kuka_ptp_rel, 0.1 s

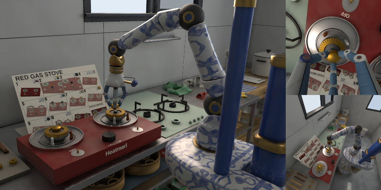R joints -17 17 7 104 -3 56 -55, 470 166 145, 5 0 -100, 17 98 1, 27, tips 0 -21 146, 19 11 146, -19 11 146. Torso joints 463. Base. Camera -426 924 576, 66 -69 -31, -71 -70 4

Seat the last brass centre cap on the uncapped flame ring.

PTP_REL {A1 -0.24, A2 0.06, A3 -0.17, A4 0.50, A5 -0.61, A6 -0.63, A7 0.43}
GRIP(12.8)
